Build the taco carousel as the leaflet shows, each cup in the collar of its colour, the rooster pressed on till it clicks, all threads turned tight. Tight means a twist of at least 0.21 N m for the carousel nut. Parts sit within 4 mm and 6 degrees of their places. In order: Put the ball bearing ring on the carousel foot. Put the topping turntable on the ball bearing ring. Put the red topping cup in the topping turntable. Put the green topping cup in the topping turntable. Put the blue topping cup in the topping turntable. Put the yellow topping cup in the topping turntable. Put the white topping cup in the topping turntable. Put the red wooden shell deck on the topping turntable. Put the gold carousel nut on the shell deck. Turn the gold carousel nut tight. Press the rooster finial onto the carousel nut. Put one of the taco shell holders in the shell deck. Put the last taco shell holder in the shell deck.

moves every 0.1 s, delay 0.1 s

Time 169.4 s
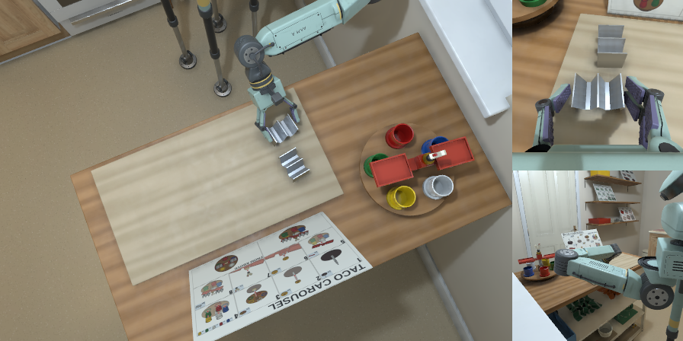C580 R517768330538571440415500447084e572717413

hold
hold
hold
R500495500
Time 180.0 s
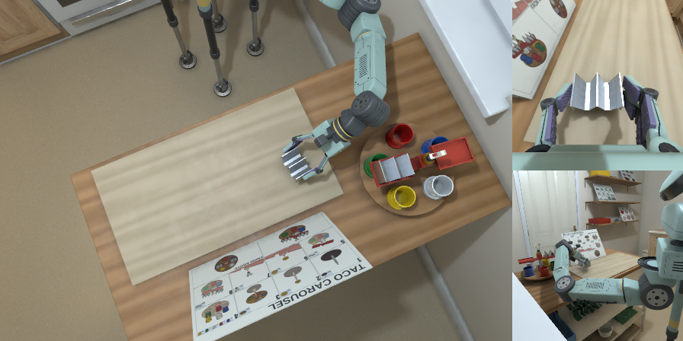C580 R529756302437567460446500584080e573745411

R525448502500484500500
R529452506499483500500
R533456509499482500500
R536460512500482500500
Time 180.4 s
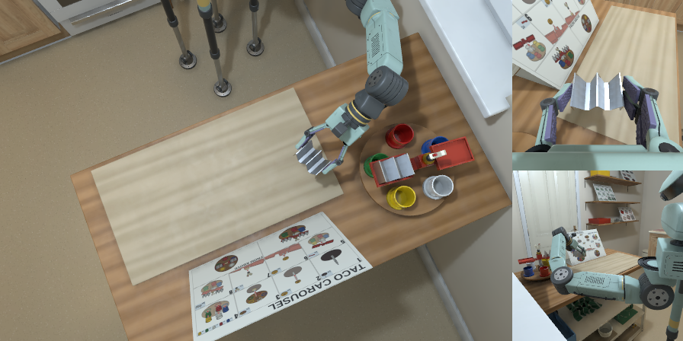C580 R539737303447567448430500572080e576735416

R540462515500482500500
R542465517500482500500e510482524
R544470518500482500500
R546473518500482500500
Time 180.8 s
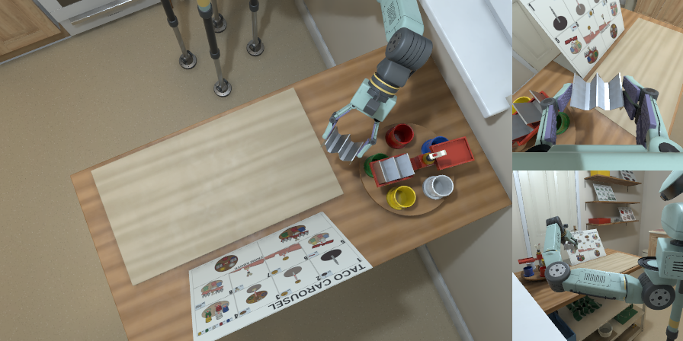C580 R555721309462567436414500551080e581726426

R548477519500482500500
R550480519500482500500
R551484518500482500500
R553487517500482500500
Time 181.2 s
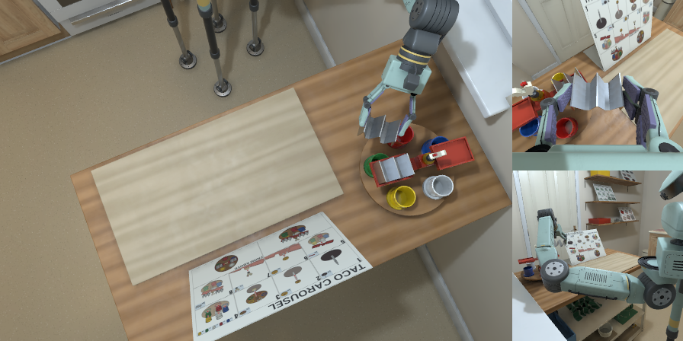C580 R577711318482567428403500524080e584718439

R555493515500482500500
R557498512500482499500
R557506507500481499500
R554512501500482500500
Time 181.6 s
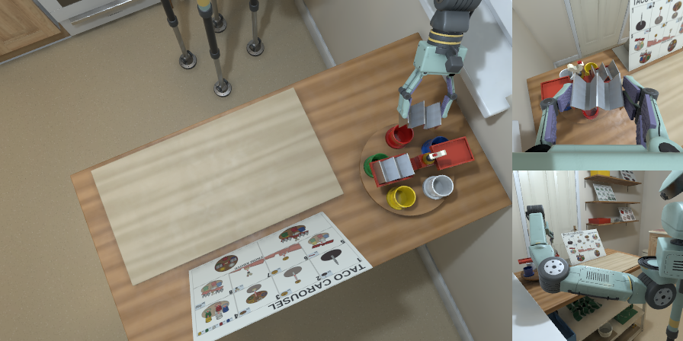C580 R600708323501567426400500498080e585715444

R549521493500483500500
R543527485500486499500
R533531479500490499500
R523530476
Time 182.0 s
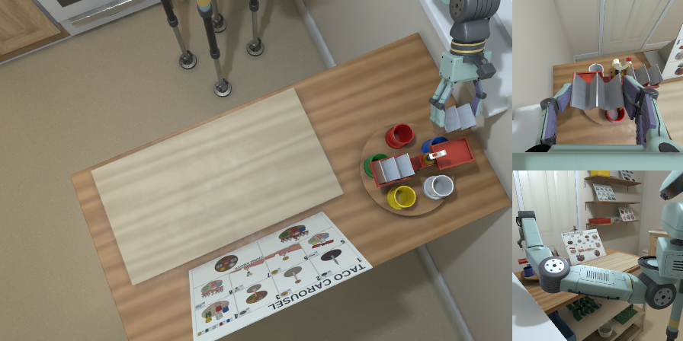C580 R618716321516567428402500478080e584716442

R514525473500498499500
R509521472
R504516477
R502511484
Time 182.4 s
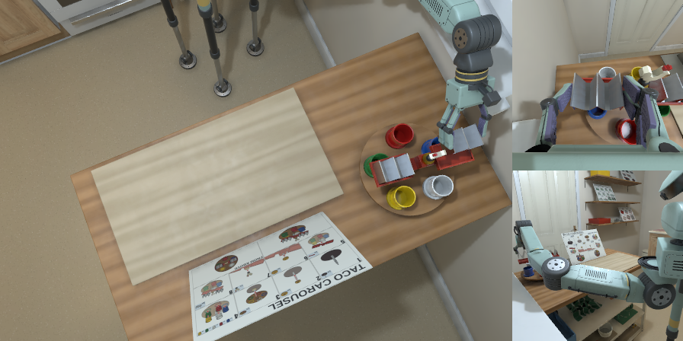C580 R626726311520567429404500473080e582719432

R500505492499500500500
hold
R499500499
hold
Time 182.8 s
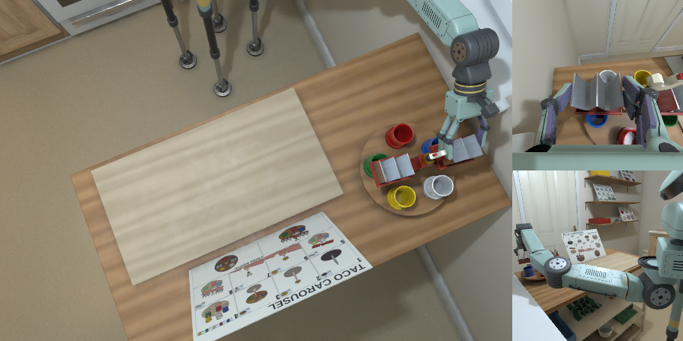C580 R627729306520567428404500473080e581721428

hold
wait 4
R500500499
hold
hold
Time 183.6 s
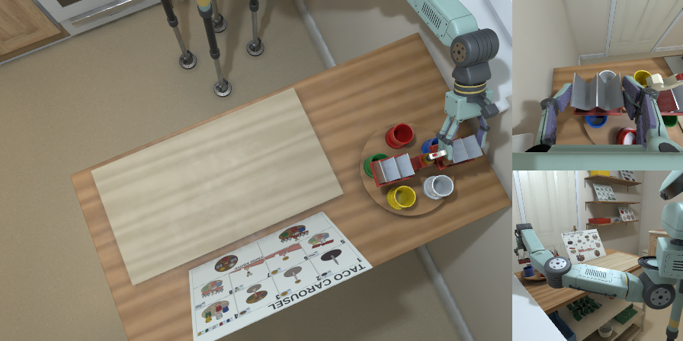C580 R627730306520567428404500473080e581721427

hold
R500504500
R499508500
R499510500
R500508501
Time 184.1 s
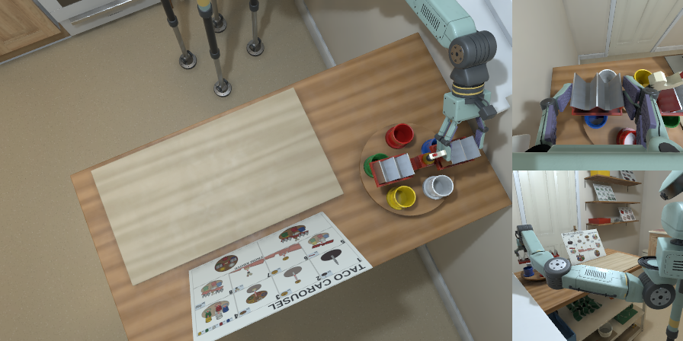C580 R626732306520567428404500473080e581722428

R501507501
R500506501501500501500
R500505500501500501500
hold
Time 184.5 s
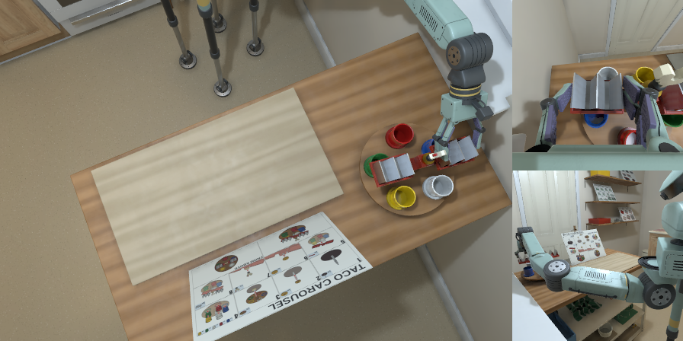C580 R627734306520567428404500473080e582723429

hold
R500503499
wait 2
R500499499
R500496499
R500495499
hold
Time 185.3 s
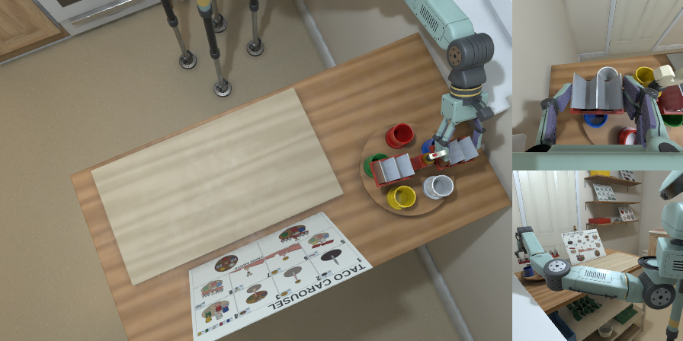C580 R627734306519567429404500473080e581723428

hold
hold
hold
R500500500502499500500
R500500500504499500500
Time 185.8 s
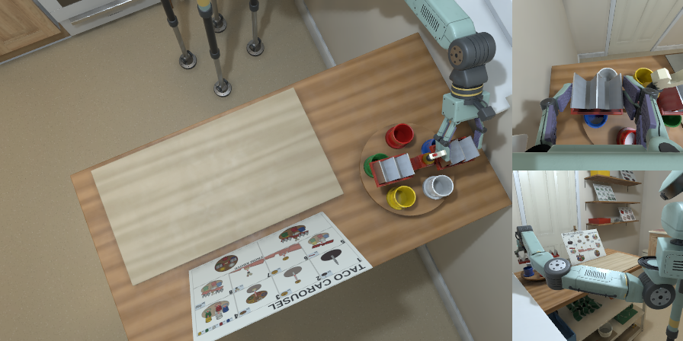C580 R627733306520568429404500473080e581722427

R500500499505499501500
R500501499506499501500
R500500500506499501500
R499500500505500501500
